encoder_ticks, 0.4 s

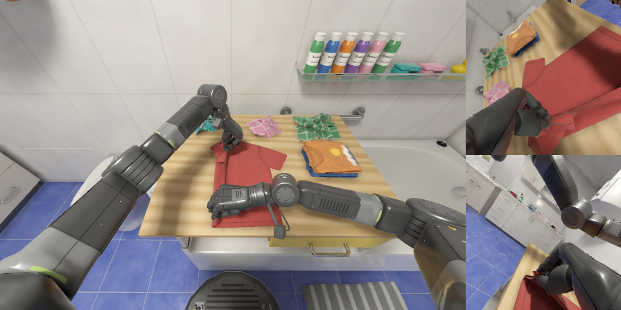R joints 53 40 -79 117 89 -29 -36, 312 52 868, 0 49 -87, -1 87 49, 0, tips 15 38 124, 22 51 126, 4 49 125, -13 47 122, -28 49 109. L joints 71 3 -51 51 64 -89 -47, 575 23 888, -3 30 -95, -10 95 31, 0, tips 15 -42 125, 21 -49 125, 5 -52 126, -12 -47 122, -28 -49 109. Torso joints 284. Base. Head 0 45. Camera 97 -1 1373, 67 0 -74, 0 -100 0
2656,2505,1150,3384,3066,1722,1636,0,15,38,124,22,51,126,4,49,125,-13,47,122,-28,49,109,2860,2087,1462,2633,2772,1032,1517,0,15,-42,125,21,-49,125,5,-52,126,-12,-47,122,-28,-49,109,284,0,0,2048,2049,2559

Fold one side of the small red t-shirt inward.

2575,2535,1201,3363,3219,1735,1431,0,21,78,102,18,24,112,5,37,118,-12,47,121,-27,49,109,2882,2026,1392,2547,2772,1079,1545,0,21,-83,100,18,-27,113,5,-39,119,-12,-47,122,-28,-49,109,284,0,0,2048,2049,2559
